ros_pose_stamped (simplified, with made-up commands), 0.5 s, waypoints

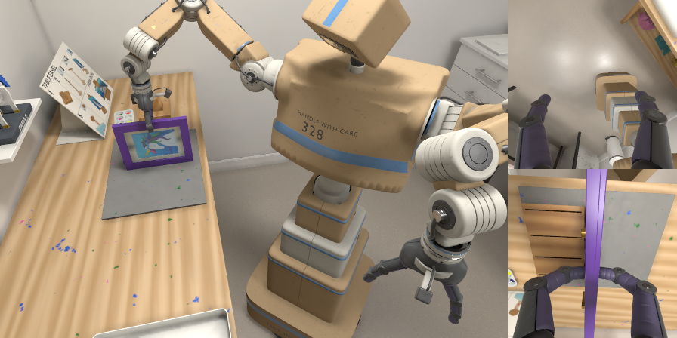R 210 -606 180, 0 0 -100, 73 68 0, 11, tips 0 -14 129, 0 13 130. L 454 279 283, 0 0 -100, 0 -100 0, 126, tips 0 75 146, 0 -74 147. Base. Camera 847 189 857, -63 -38 -67, -51 86 0
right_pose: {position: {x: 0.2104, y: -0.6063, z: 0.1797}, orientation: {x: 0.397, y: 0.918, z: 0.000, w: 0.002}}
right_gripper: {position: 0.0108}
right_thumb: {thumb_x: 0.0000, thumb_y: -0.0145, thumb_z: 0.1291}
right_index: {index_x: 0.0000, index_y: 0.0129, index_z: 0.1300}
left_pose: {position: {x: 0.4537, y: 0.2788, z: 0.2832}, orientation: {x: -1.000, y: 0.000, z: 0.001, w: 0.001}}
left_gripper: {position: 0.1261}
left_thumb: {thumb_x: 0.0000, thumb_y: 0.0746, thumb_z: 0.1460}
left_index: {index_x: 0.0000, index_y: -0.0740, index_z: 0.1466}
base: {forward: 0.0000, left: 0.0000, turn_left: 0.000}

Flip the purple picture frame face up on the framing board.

right_pose: {position: {x: 0.2650, y: -0.5572, z: 0.1885}, orientation: {x: 0.397, y: 0.918, z: 0.002, w: 0.002}}
right_gripper: {position: 0.0000}
right_thumb: {thumb_x: 0.0000, thumb_y: 0.0000, thumb_z: 0.1203}
right_index: {index_x: 0.0000, index_y: -0.0092, index_z: 0.1159}
left_pose: {position: {x: 0.4539, y: 0.2785, z: 0.2832}, orientation: {x: -1.000, y: 0.001, z: 0.001, w: 0.003}}
